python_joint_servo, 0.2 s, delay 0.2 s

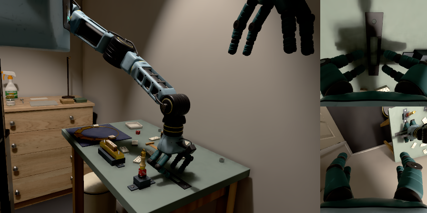R joints 102 70 -89 99 -84 102 120, 462 -360 381, 0 0 -100, 0 100 0, 112, tips 19 -66 131, 19 66 131, -19 66 131, -19 -66 131. L joints 58 -16 -108 43 -107 63 -95, 412 -105 3, 0 0 -100, -96 -28 0, 35, tips 19 26 110, 19 -26 110, -19 -26 110, -19 26 110. Torso joints 821. Base. Camera 148 -677 343, 35 92 -20, 94 -34 6
right.servo_j([1.787, 1.215, -1.546, 1.733, -1.459, 1.783, 2.102])
right.gripper.move(0.112)
right.move_thumb(0.019, -0.066, 0.131)
right.move_index(0.019, 0.066, 0.131)
right.move_middle(-0.019, 0.066, 0.131)
right.move_ring(-0.019, -0.066, 0.131)
left.servo_j([1.020, -0.277, -1.878, 0.756, -1.864, 1.099, -1.666])
left.gripper.move(0.035)
left.move_thumb(0.019, 0.026, 0.110)
left.move_index(0.019, -0.026, 0.110)
left.move_middle(-0.019, -0.026, 0.110)
left.move_ring(-0.019, 0.026, 0.110)
torso.move(0.821)
base.move(0.000, 0.000, 0.000)

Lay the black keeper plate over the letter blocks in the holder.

right.servo_j([1.787, 1.214, -1.546, 1.731, -1.459, 1.782, 2.101])
left.servo_j([0.985, -0.317, -1.882, 0.661, -1.859, 1.078, -1.710])
left.gripper.move(0.036)
left.move_index(0.019, -0.026, 0.111)
left.move_ring(-0.019, 0.025, 0.110)
